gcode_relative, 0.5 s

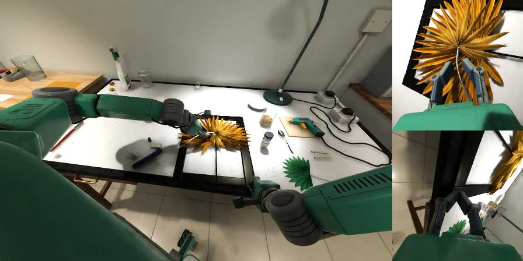R 405 -12 771, 57 31 -76, 67 37 65, 0. L 525 237 796, 56 -31 -77, -62 -77 -14, 21. Base. Camera 113 44 1259, 61 36 -70, 50 -86 0

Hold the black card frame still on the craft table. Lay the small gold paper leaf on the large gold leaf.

T1 G91 G1 X-0.1 Y-0.2 Z6.9 A-0.2 B0.3 C-0.1 S15.0
T2 G91 G1 X-5.2 Y5.3 Z30.5 A0.0 B0.0 C0.0 S29.0
